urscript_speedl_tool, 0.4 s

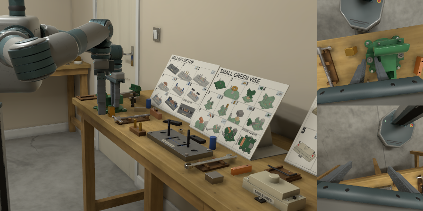R -191 347 1283, 0 100 0, -17 0 99, 128. L -206 491 1856, 0 100 0, -49 0 87, 30. Base. Camera 535, 1 26 97, 100 -2 0

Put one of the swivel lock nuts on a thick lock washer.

speedl(in_tool([0.000, 0.000, 0.000, 0.00, 0.00, 0.00]), a=5) # right
rq_move(0) # right
speedl(in_tool([0.000, 0.000, -0.011, 0.00, 0.00, 0.00]), a=5) # left
rq_move(183) # left
set_base([0.000, 0.000, 0.000])
